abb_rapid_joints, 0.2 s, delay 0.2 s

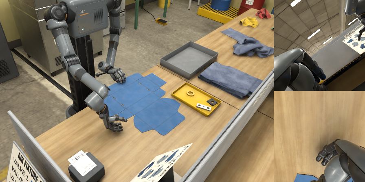R joints 35 11 10 63 33 -81 121, 705 -250 882, 54 76 -37, -21 -30 -93, 48, tips 17 15 123, 26 79 125, 6 79 125, -15 79 121. L joints -17 21 -53 84 -120 -64 132, 377 24 838, 87 1 -50, -50 -1 -87, 13, tips 17 -23 124, 24 -52 125, 6 -53 125, -13 -52 121. Torso joints 734. Base. Camera 1296 -774 1804, -52 55 -65, 69 72 5
T_ROB_R: MoveAbsJ [34.6,11.3,10.0,63.0,32.7,-81.4,121.2], vmax, fine, tool0;
T_ROB_R: g_MoveTo 47.6;
T_ROB_R: Set_thumb [16.9,14.7,123.4];
T_ROB_R: Set_index [26.5,78.9,124.8];
T_ROB_R: Set_middle [5.6,78.8,124.9];
T_ROB_R: Set_ring [-15.5,79.3,121.2];
T_ROB_L: MoveAbsJ [-17.3,20.6,-53.3,84.1,-120.3,-63.6,132.5], vmax, fine, tool0;
T_ROB_L: g_MoveTo 13.2;
T_ROB_L: Set_thumb [17.0,-22.7,123.6];
T_ROB_L: Set_index [23.9,-51.8,125.2];
T_ROB_L: Set_middle [5.6,-53.2,124.9];
T_ROB_L: Set_ring [-13.0,-52.0,121.4];
Set_torso [734.1];
Set_base [0.0,0.0,0.0];

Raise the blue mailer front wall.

T_ROB_R: g_MoveTo 47.7;
T_ROB_R: Set_thumb [17.0,14.7,123.4];
T_ROB_R: Set_index [26.5,79.0,124.2];
T_ROB_R: Set_ring [-15.9,79.1,121.2];
T_ROB_L: MoveAbsJ [-18.7,21.0,-52.9,87.4,-118.5,-61.8,130.6], vmax, fine, tool0;
T_ROB_L: g_MoveTo 0.0;
T_ROB_L: Set_thumb [19.9,-53.9,113.2];
T_ROB_L: Set_index [22.7,-35.6,116.3];
T_ROB_L: Set_middle [5.6,-46.9,120.1];
T_ROB_L: Set_ring [-12.8,-44.6,118.5];
Set_base [-0.1,0.0,0.0];
